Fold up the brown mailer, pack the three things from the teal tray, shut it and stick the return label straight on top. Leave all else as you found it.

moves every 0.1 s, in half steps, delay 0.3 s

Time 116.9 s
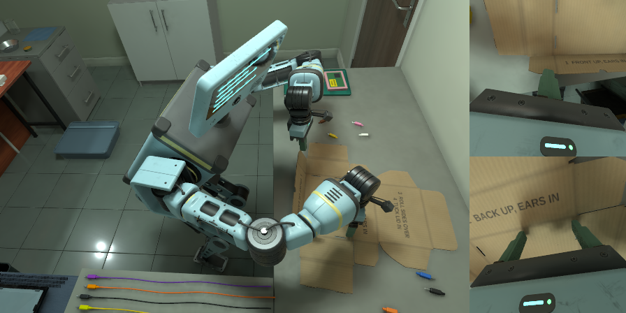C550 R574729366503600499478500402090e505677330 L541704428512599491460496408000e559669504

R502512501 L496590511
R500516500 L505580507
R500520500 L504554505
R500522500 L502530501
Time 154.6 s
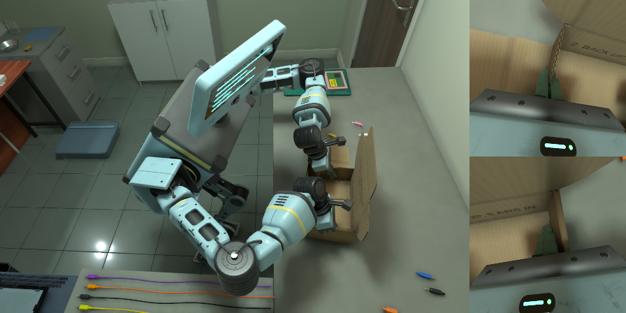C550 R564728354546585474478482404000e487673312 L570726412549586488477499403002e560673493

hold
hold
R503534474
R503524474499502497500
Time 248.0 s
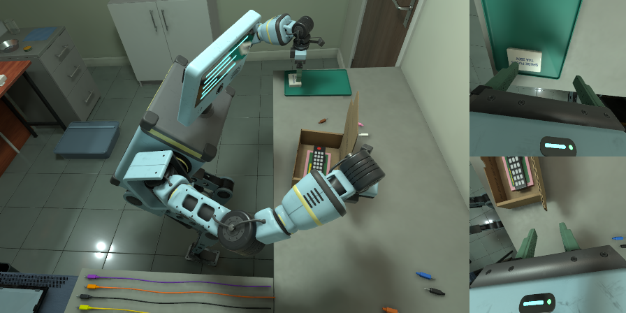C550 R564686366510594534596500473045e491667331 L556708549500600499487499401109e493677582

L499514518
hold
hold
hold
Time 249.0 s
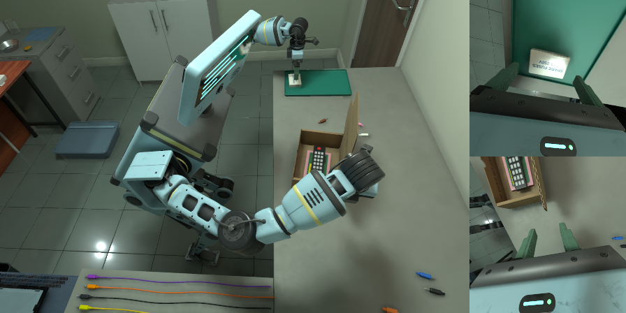C550 R564686365510594534596500473045e491667331 L555718562500600500492500400109e484681586

L500530500
L500516500
hold
L500500500
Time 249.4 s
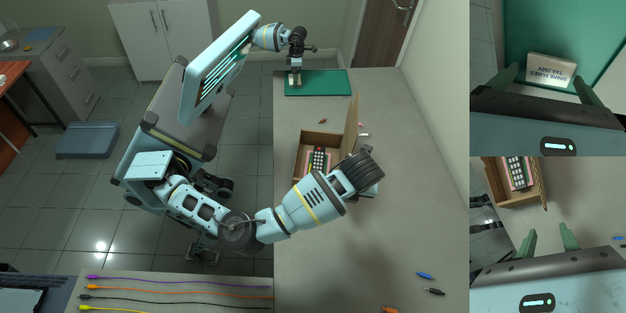C550 R564686366510594534596500473045e491667331 L554727562500600500492500400109e483683587

L500500500500500500497
L500500500500500500496
L500500500500500500497
hold
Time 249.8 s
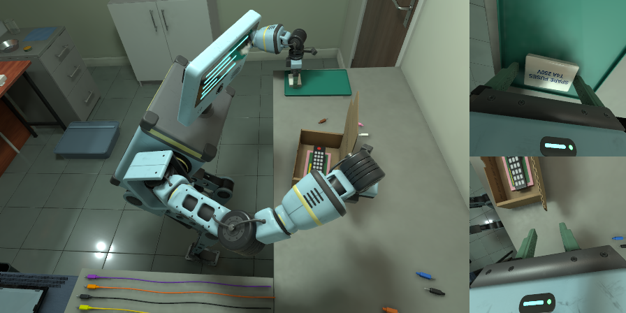C550 R564686366510594534596500473045e491667331 L554729562500600500492500400108e482683587

L500500500500500500497
hold
L500500500500500500497
hold
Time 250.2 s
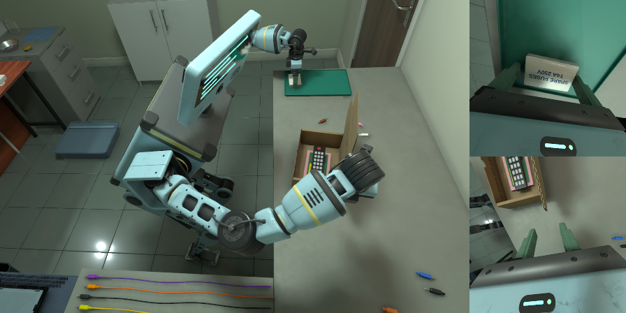C550 R564686366510594534596500473045e491667331 L554729562500600500492500400100e482683587

L500500500500500500497
hold
L500500500500500500497
hold
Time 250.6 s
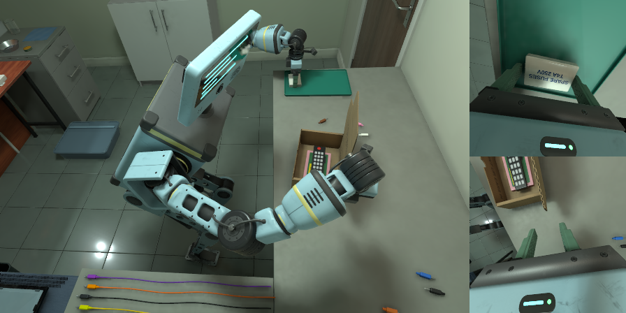C550 R564686366510594534596500473045e491667331 L554729562500600500492500400094e482683587

L500500500500500500497
hold
L500500500500500500497
hold
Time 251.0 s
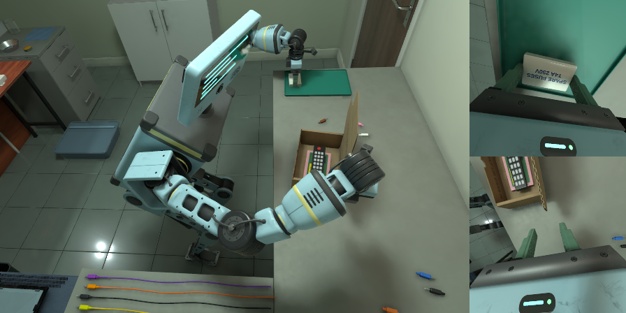C550 R564686366510594534596500473045e491667331 L554729562500600500492500400090e482683587

hold
L499478497
L500454496
L501430482
L502418469500502500500
L502414451500510500500
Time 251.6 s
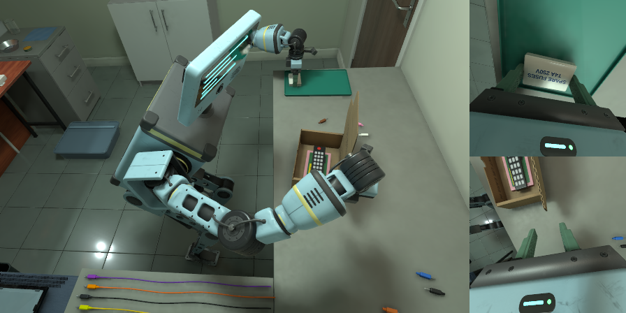C550 R564686366510594534596500473045e491667331 L554727562500600500492500400087e482683587

Re499500502 L506424437500520500500e540466479
L507448431500530500500e538468478
L509474427500536500500e539474476
L510492416499546502500
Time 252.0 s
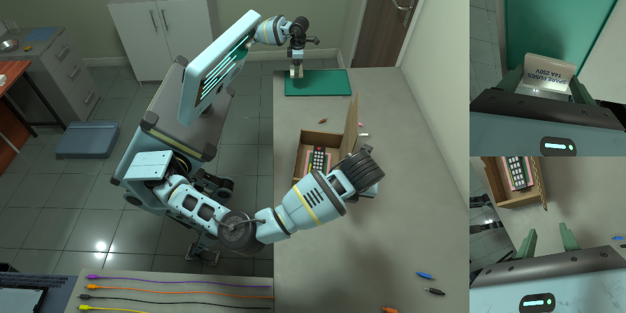C550 R564686366510594534596500473045e491667331 L555711556500600500489500401087e488680585

L514494402500556500500
L513496395500560500500
L514498393500560500500
L515498392500560500500
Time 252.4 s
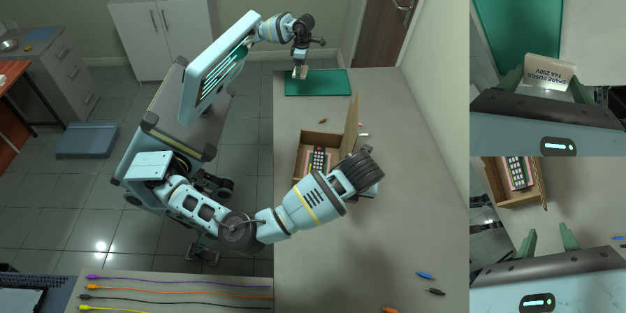C550 R564686366510594534596500473045e491668331 L557703540500600500463500407087e496674579

L514498391500562500500e558480441
L513496392498562499500e553476438
L513494392498562499500
L514496393499560502500
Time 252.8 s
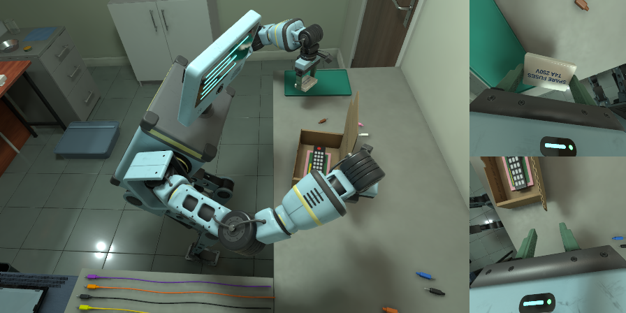C550 R564686366510594534596500473045e491668331 L560703516500600501426500433087e509671569

L514496393500560500500
L511498407500552500500
L510498418500544500500
L506498416500540500500e528488431
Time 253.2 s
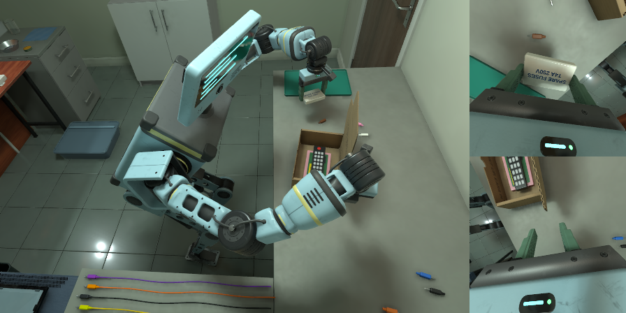C550 R564686366510594534596500473045e491668331 L563702493500600500403500474087e521667554

L502500407498536499500
L495502396498528499500
L489502390500520500500
L483504392500510500500
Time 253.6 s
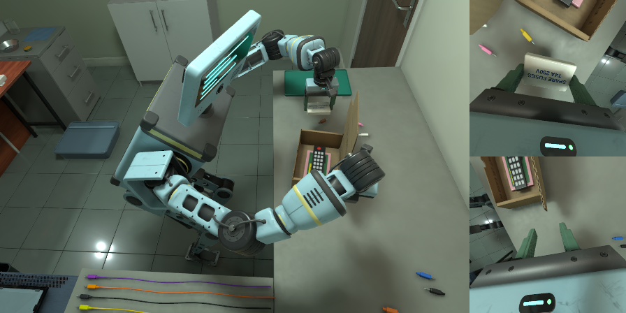C550 R564686366510594534596500473045e491668331 L565701474499600501400499509087e529665539

L481506395
L480508397
L479510399e498492414
L482526414
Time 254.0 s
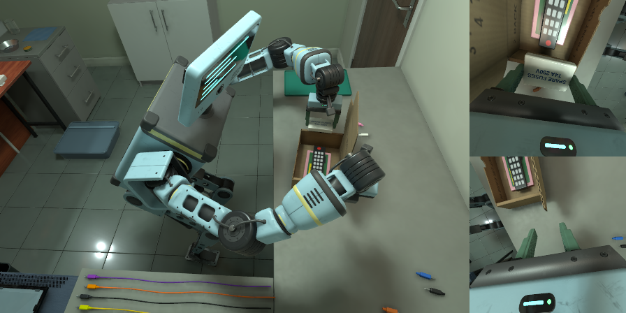C550 R564686366510594534596500473045e491668331 L562702450499600501403499525087e534664519

L489544439
L497562469
L503564490
L503552502
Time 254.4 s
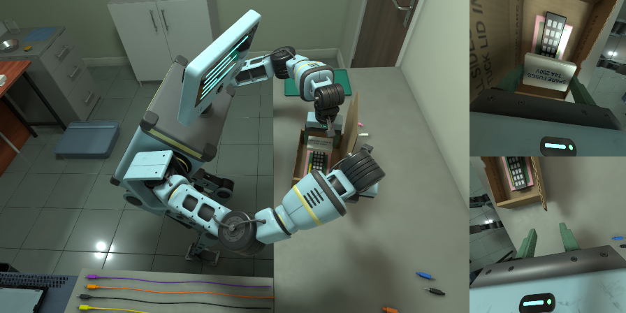C550 R564686365510594534596500473045e491667331 L558705429500600500403499525087e534663501

L502534501
L500524500
L500518500
L500510500
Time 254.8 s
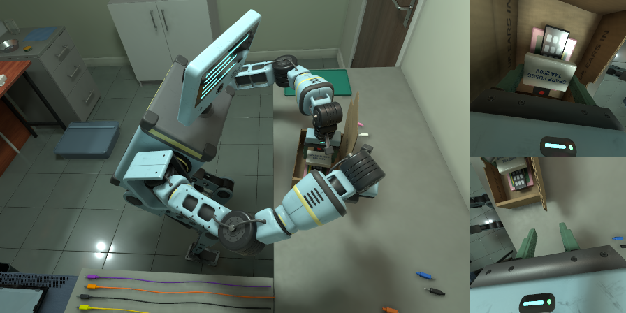C550 R564686366509594534596500473045e491667331 L558718425499600500403499525087e535670498

hold
hold
L500500500
hold
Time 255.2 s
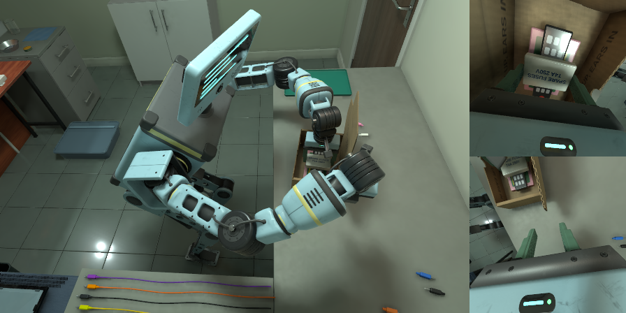C550 R564686366510594534596500473045e491667331 L558721425500600500403500525087e536672498

hold
hold
L500500500500500500514
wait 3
L500496500
L499488502
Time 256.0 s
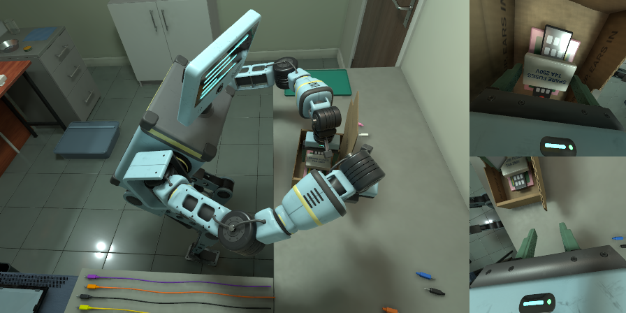C550 R564686366510594534596500473045e491667331 L558721425500600500403500525101e536672498

L498472503
L496446507
L496428519500500500497
L500426544500500500496
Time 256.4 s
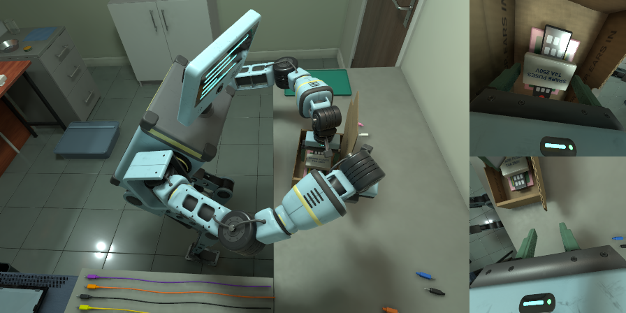C550 R564686366510594534596500473045e491667331 L558720425500600500403500525101e536671498

L509442574
L517466599500500500497
L523486614
L526490616500500500497
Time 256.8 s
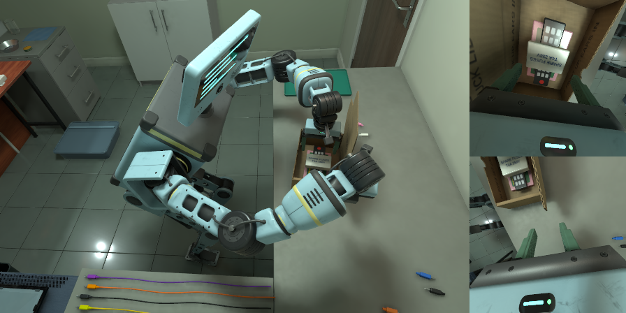C550 R564686365510594534596500473045e491667331 L558707430500600500403500525097e535665502

L530482609497500501500
L540466596494500503497e482492568
L552452575490500506500
L560442552486500504497
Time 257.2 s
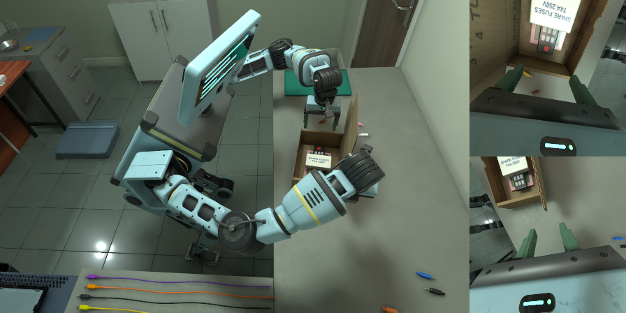C550 R564686366510594534596500473045e491667331 L562702453500600499403500525091e533664522

L566444533486500504500
L574454512490500501497
L575470497495500502500
L563482490498500499497
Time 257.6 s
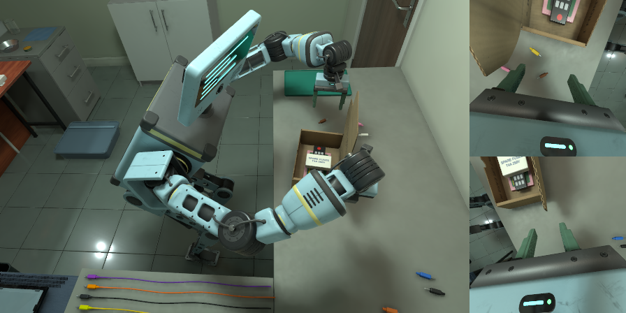C550 R564686366510594534596500473045e491668331 L573692470498600492403500525085e530663532

L545492489501500498500
L525496493501500498497
hold
L500500500501500498497
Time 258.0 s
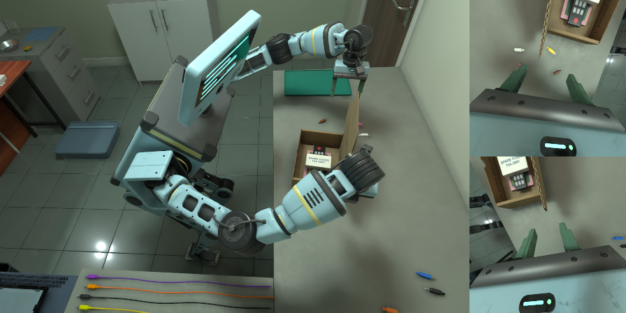C550 R564686365510594534596500473045e491668331 L588684471496599486403500525079e532659520

hold
L501500498500500500497
hold
L500502500500500500497
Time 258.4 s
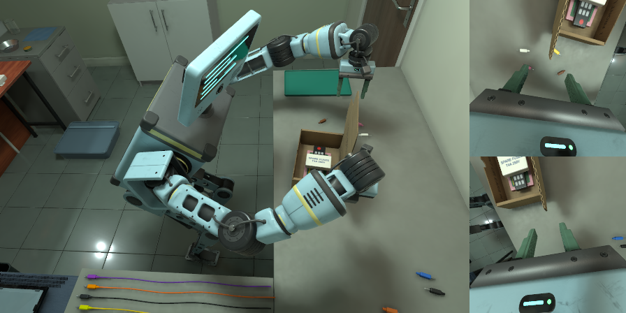C550 R564686366510594534596500473045e491668331 L591684470496599486403500525073e532658515

hold
L500500500500500500497
hold
L500500500500500500497
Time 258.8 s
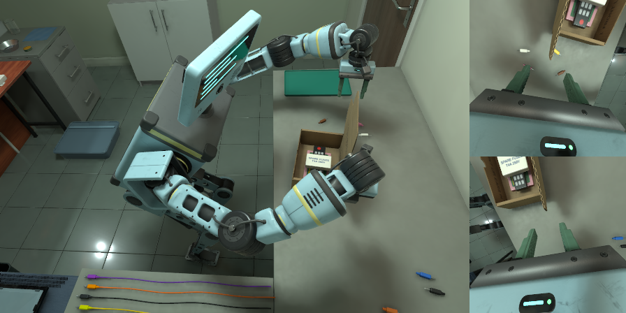C550 R564686366510594534596500473045e491668331 L591684470497599487403500525067e532658515

L500500500
L500500500500500500497
hold
L500500500500500500497
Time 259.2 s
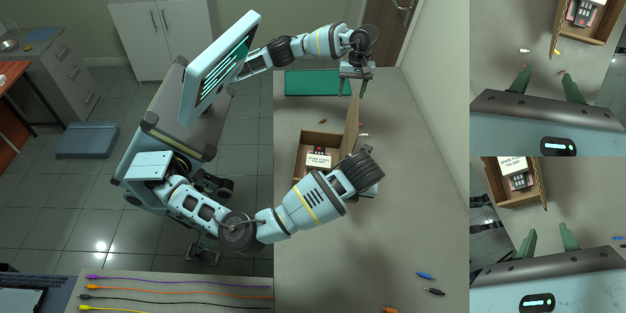C550 R564686366510594534596500473045e491668331 L591684470497599487403500525061e532658515

hold
L500500500500500500497
hold
L500500500500500500497
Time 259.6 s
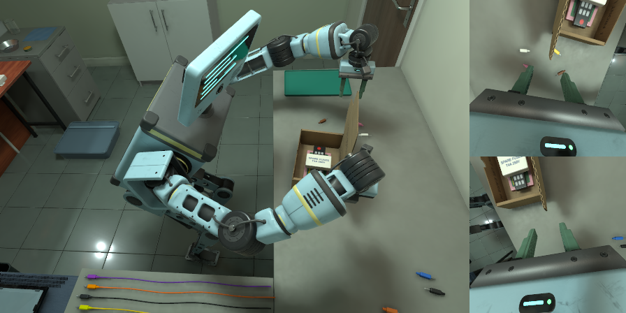C550 R564686366510594534596500473045e491668331 L591684470497599487403500525055e532658515

hold
R502500505 L498500495500500500496
R507500520 L495500476
R513500535 L493500459
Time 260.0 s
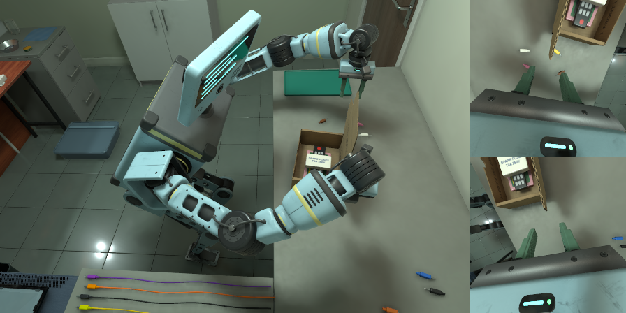C550 R564686366510594534596500473045e491668331 L591684470497599487403500525049e532658515

R516500541 L493500452
R516500541 L492500454500502500500
R513500537500498500500 L491500458
R510500531 L494500467
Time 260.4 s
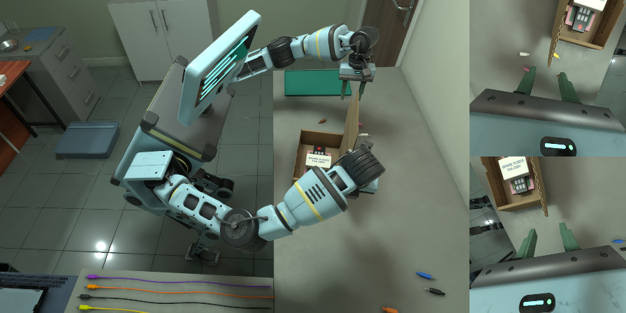C550 R565686370510594534596500473045e493667333 L590684465497599486403500526045e533658512

R506500517 L496500482
R502500504
hold
R500500500501500498460 L502500501500500500460
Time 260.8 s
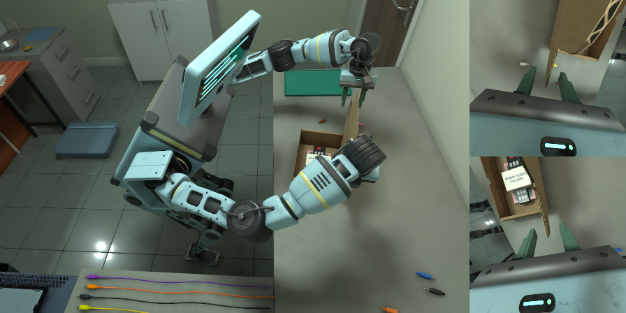C550 R568686378509594534596500474045e496667339 L589684457496599487404500526045e533658506

R500500500501500498460 L500500500500500500460
R500500500500500500462 L500500500500500500460
L500500500500500500472
R500500500
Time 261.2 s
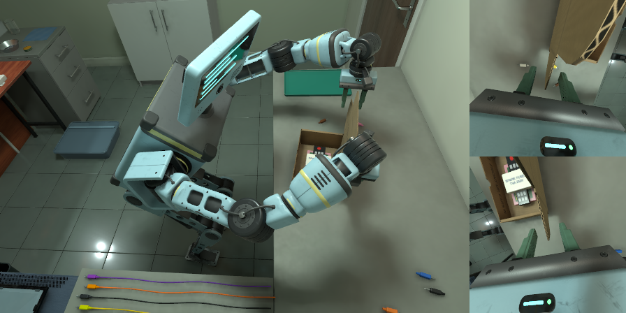C550 R569686378510594534596500474038e496667339 L589684456496599486404500526042e532658505

hold
hold
hold
R497500501498508499500 L497500501500492500500
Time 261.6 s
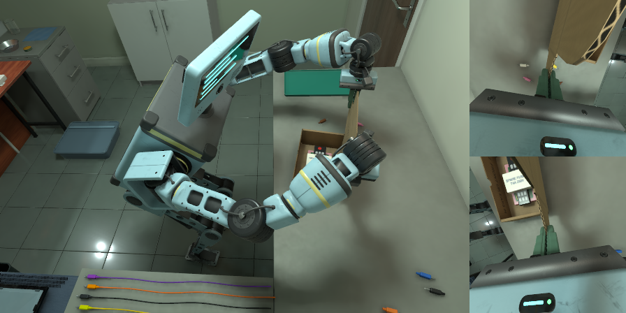C550 R569686378509593534596500474002e496667339 L589684456496599486404500526002e532658505

R492502502498518499500 L495500502500482500500
R484502505499530497500 L487500502500470500500
R477502508498542495500 L482502504499458497500
R472504514499554493500 L476502502498446496500
R470506517500560491500 L472502500496438495500
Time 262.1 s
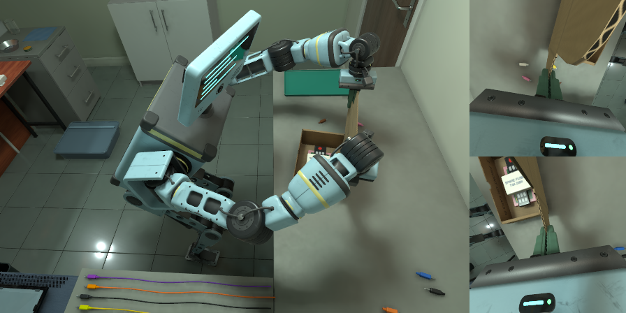C550 R568686378512593533594500467001e495667337 L588684456498599486402501520002e533658507

R471508523500566491500 L470504497494432494500e490488550
R474510526501570489500 L471504495494430494500e489488540
R474510529503570490500 L470504492491430495500e492494530
R479512529504570489500 L472504489491430495500e494494519
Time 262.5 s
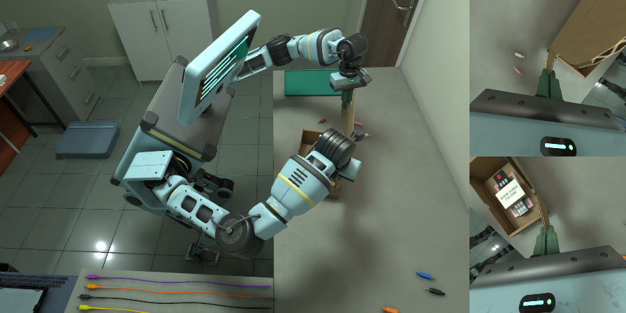C550 R562686381528593526576495435001e489668329 L583684456508599485402505483002e532658519

R484514532504570489500 L474504485490430494500e492490514
R486514533505568487500 L474506485488430493500e492488509
R489516533506564485500 L476506486485434494500e494486503
R492516530509560484500 L478506485484440491500
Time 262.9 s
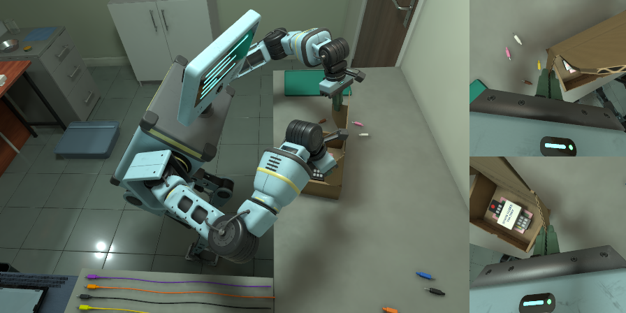C550 R556687388545589509533493406002e486664327 L576685455521597486423508437002e530656526

R493518524507552483500 L480508486484448491500
R493518521505542482500 L483508490484458488500
R489522515503528479500 L481512496487472483500
R486526508498516476500 L481514501489484478500
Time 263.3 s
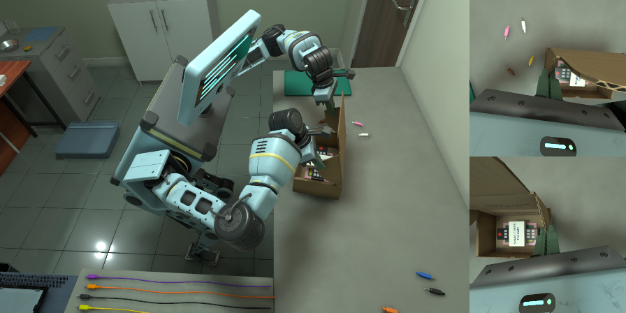C550 R554689395555583490485497401002e490661333 L571687451534593489462503407002e529654528

R484532505493508471500e504508500 L476520505490492474500
R483536502492502470500e503508502 L477526508490498469500
R482538499490500469500 L477528508493502468500
R483538497490498469500 L480530507494502467500
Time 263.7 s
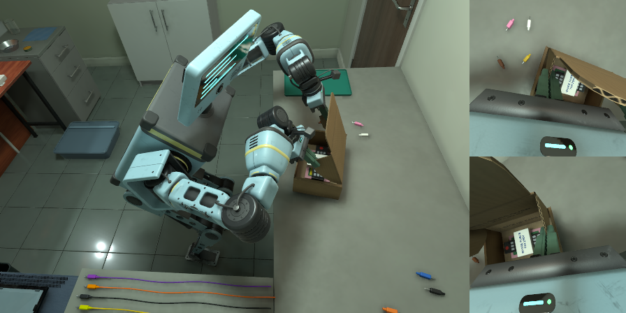C550 R551693399566572478464504407002e494660337 L567690450550586488483496401001e528654532

R488536498488498473500 L483528509496504470500
R490532497488496477500e509504512 L488526509499506474500
R494526494489496482500e503490506 L493522508500506479500
R495520493492496491500e500488504 L494514506502504488519
